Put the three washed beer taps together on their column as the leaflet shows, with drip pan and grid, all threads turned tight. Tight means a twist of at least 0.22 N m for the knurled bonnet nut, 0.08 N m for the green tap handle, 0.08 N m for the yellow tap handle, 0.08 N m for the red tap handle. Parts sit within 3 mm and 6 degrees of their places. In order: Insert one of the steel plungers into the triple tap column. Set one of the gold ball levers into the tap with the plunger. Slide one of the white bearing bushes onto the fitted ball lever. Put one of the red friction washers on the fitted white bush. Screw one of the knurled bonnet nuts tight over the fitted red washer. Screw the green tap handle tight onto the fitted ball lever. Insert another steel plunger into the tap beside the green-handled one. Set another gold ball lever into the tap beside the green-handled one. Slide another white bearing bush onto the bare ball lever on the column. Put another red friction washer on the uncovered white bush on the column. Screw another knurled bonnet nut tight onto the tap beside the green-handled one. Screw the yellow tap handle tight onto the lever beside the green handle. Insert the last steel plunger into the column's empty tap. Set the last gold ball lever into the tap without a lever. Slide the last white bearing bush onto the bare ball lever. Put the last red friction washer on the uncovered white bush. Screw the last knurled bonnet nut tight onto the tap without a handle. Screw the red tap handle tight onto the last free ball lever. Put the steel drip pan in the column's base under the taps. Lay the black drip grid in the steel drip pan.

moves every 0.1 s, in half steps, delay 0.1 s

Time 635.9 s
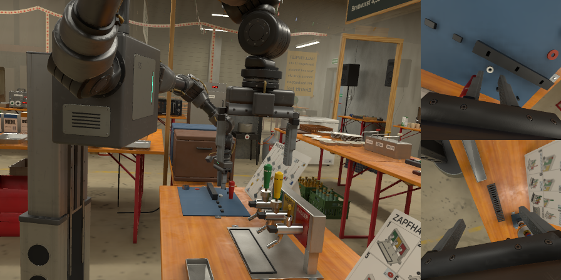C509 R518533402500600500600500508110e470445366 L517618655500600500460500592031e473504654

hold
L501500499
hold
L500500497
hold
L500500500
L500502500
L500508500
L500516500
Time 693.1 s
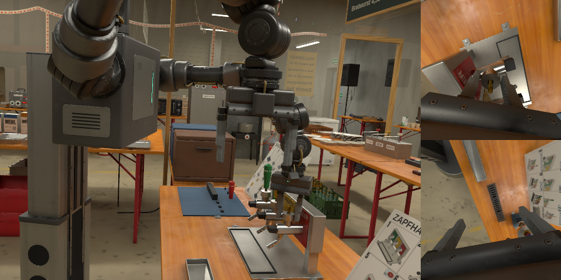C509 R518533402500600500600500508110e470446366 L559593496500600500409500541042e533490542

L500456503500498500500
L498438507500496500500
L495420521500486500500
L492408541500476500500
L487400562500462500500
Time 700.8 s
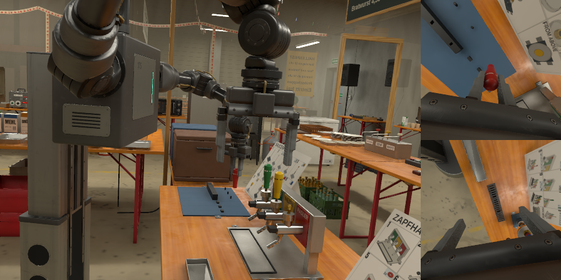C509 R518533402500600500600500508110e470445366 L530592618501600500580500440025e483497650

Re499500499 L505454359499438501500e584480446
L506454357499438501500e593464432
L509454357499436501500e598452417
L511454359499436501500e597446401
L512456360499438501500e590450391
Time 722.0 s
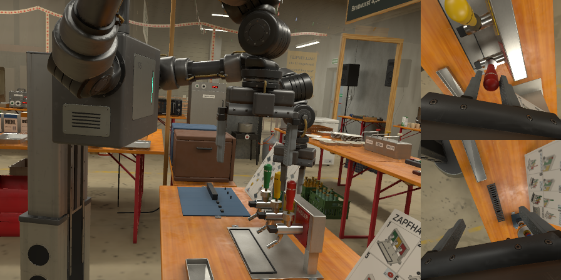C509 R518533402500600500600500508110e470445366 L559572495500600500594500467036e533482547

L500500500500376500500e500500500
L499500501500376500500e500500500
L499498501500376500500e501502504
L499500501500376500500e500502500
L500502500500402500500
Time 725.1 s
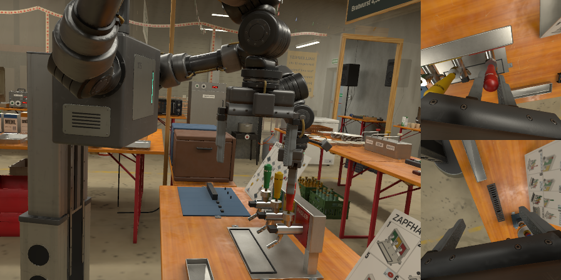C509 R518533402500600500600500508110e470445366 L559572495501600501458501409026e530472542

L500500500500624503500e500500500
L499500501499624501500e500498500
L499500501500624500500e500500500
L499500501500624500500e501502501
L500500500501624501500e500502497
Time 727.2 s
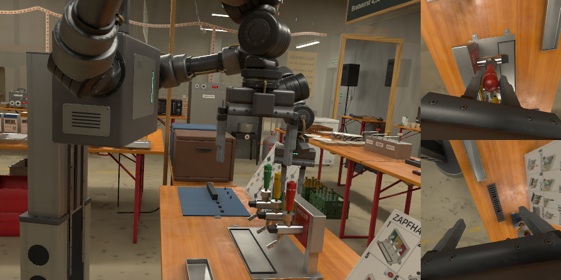C509 R518533402500600500600500508110e470445366 L559572495500600500402500522035e531475544

R492536518500498500478e520534489 L499474501
R486564532 L503452506500498500500
R481588545500498500500e550556497 L504438513500494500500
R476606553500496500500e561570504 L499438542500486500500
R475608556 L490450575500480500500
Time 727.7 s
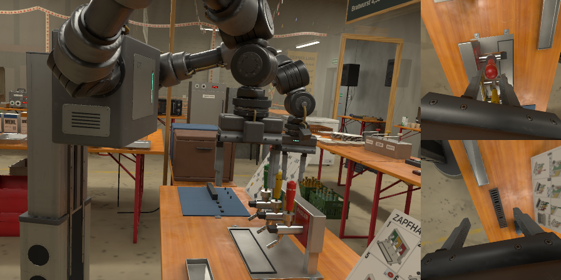C509 R515549409500600500600500509088e478454365 L559562497501600500402501519035e530468546

R474612560500496500500e572580518 L476464610499474501500
R475610561e573590525 L464480632500470503500
R474614560500496500500e574592538 L457488641501468501500
R474614557e569588548 L454488641500468500500
R474612554501496499500e563590556 L453488640500468500500
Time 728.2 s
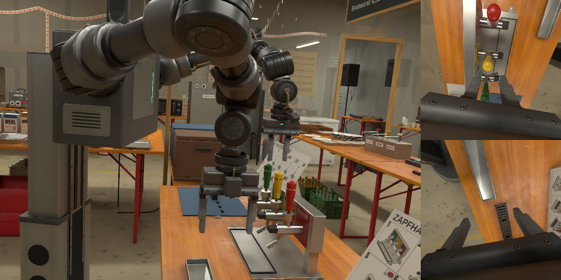C509 R508578424499600500599501513088e496475372 L552555528501600500400501494035e529461575

R474610554 L454488639501468501500
R477604549501496499500 L454488641501468501500
R483596540e526598539 L456488640500470503500e432500629
R489568524e508582520 L457490633500470503500e427504618
R492542512e498554507 L459490623501472501500e424508604
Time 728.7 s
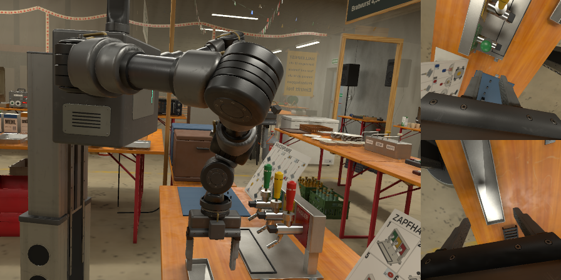C509 R503605437499600500599501515088e509500385 L540552563500600499406500467035e516459611

R497518503e497524500 L469492592501480501500e441510574
Re499508501 L478496559501486501500e462508547
L491500528
L498500510
hold
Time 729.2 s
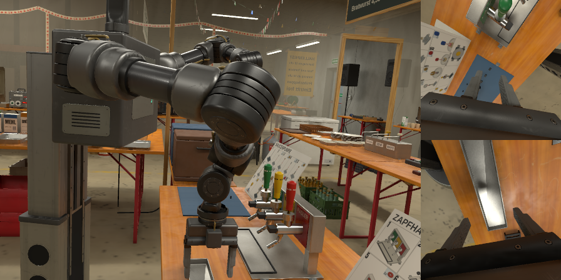C509 R502608438500600500599500515088e509507385 L534550581500600500411500454035e502461629

hold
hold
hold
hold
hold
R500498500
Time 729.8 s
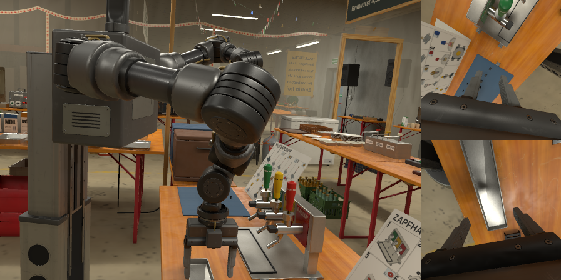C509 R502609437500600500599500515088e509507385 L534550581500600500411500454035e502461629

hold
hold
L500500500
R500506503
R498516507
R498530513
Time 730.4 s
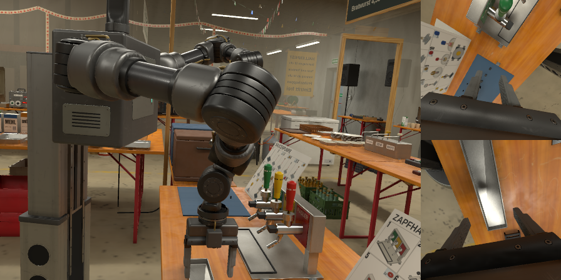C509 R502609438500600500599500515088e509507385 L535550581500600500411500454035e502461629

R498546518
R501556518
R501560513499498499500
R500556506
R499548501
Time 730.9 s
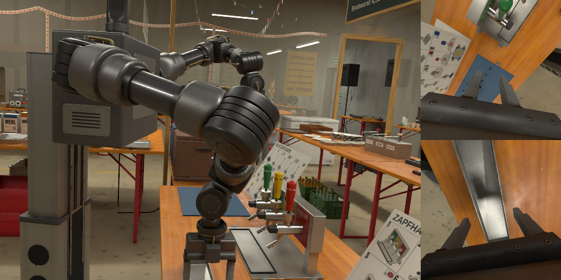C509 R502620442500600500599500515088e509517390 L535550581500600500411500454035e502461629

R500532500
R500520500
R500508500
hold
hold
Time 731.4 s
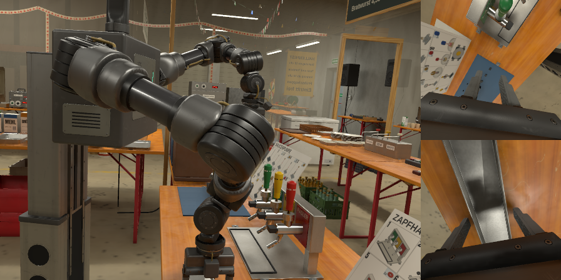C509 R502628442500600500599500516088e508523391 L535550581500600500411500454035e502461629

R500500500500500500460
R500500500500500500460
R500500500500500500460
R500500500500500500460
R500500500500500500460
R500500500500500500490
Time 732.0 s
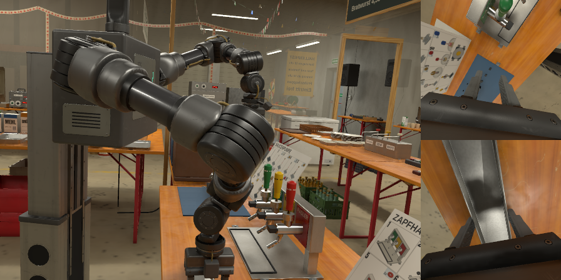C509 R502628442500600500599500516066e508523391 L535550581500600500411500454035e502461629

R500500500500500500490
R500500500500500500490
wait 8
R499490499
R501478501
R508460514
R514446533
R523440557
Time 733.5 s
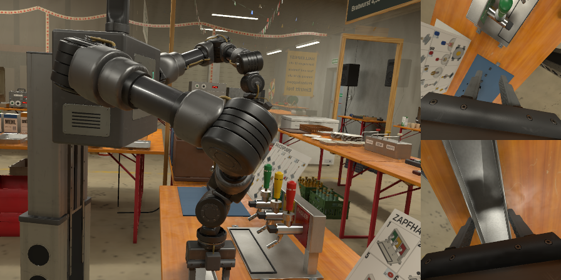C509 R503623443500600500599500516065e509520392 L535550581500600500411500454035e502461629

R534440580e543458575
R541444593e544456588
R542446598e537460589
R543446599e529462590
R543446599e524460590
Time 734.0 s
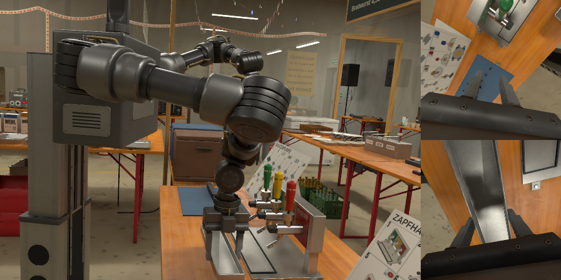C509 R512609465500600499599500516065e519510411 L535550581500600500411500454035e502461629

R543444599e518456587
R542444600503500500500
R542446598
R543448596
R541452593
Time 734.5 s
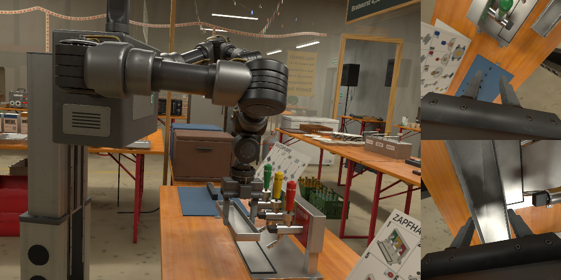C509 R524595491500600500599500516065e524500434 L535550581500600500411500454035e502461629

R537462583
R526488560
R516510537
R507522516
R503520503
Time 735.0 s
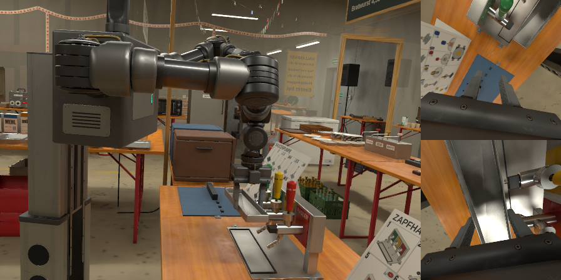C509 R531591507500600500599500516065e522497452 L535550581500600500411500454035e502461629

R500512497
R499504499
hold
hold
R501510501500502500500
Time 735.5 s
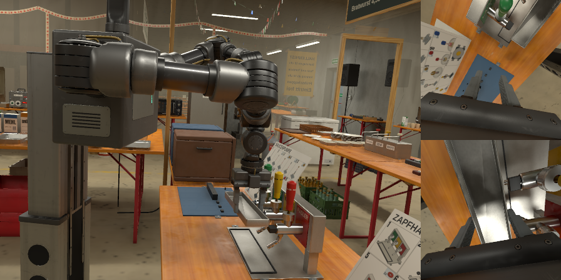C509 R531593507500600500599500516065e522499452 L535550581500600500411500454035e502461629

R503526503
R504550504
R504570504
R503586503
R503588500501502499500
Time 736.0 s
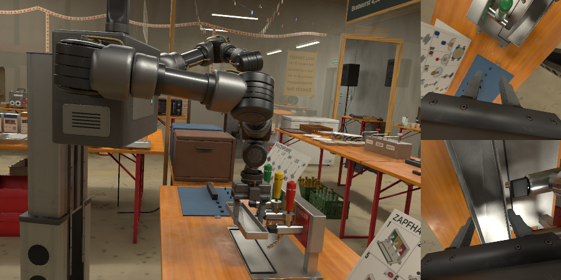C509 R532605508500600499599500515065e521506455 L535550581500600500411500454035e502461629

R501574499
R506554500
R515530502e491536508
R524514502e493524507
R527504502
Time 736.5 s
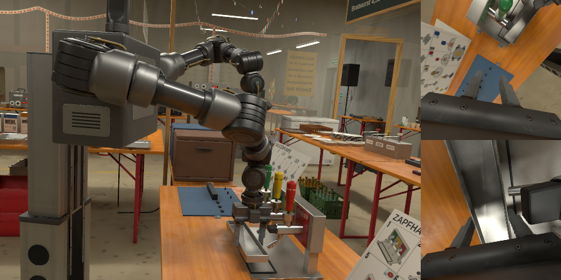C509 R534621508500600500599500514065e518519459 L535550581500600500411500454035e502461629

R524502505
R514508503
R504516502
R500520500
R499520499
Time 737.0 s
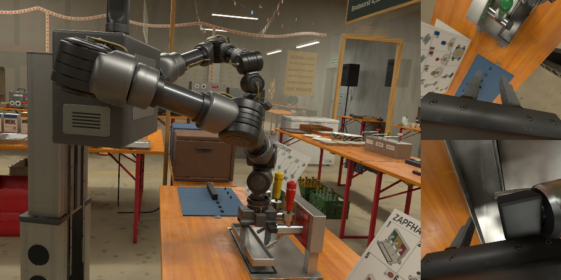C509 R538624509500600500599500514065e516521462 L535550581500600500411500454035e502461629

R500516500
R500514497
hold
hold
hold
hold
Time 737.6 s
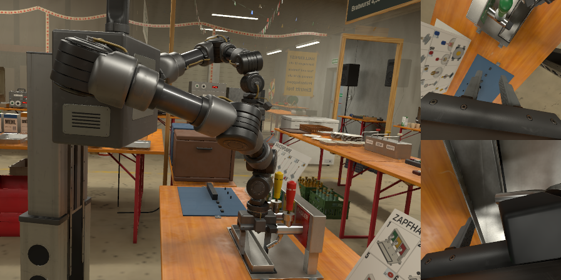C509 R538627509500600501599500514065e515524462 L535550581500600500411500454035e502461629

R499500499497500500511
R499498499
hold
hold
R500498500
R500490500
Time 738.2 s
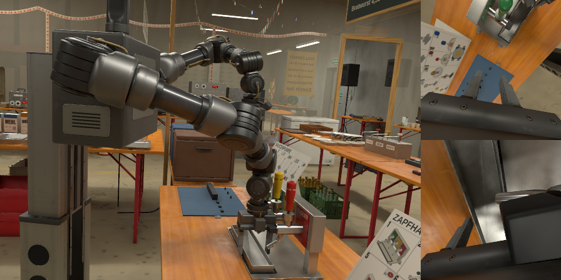C509 R538627509500600500599500514076e515524462 L535550581500600500411500454035e502461629

R497476500
R490450498
R483426497
R479400495
R480384496
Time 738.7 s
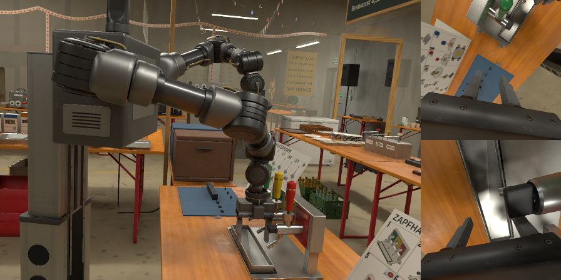C509 R536615509500600500599500514076e518517459 L535550581500600500411500454035e502461629

R485372498
R490368498e513394485
R494368500e503374494
R497366500e496374493
R497370500e489388494
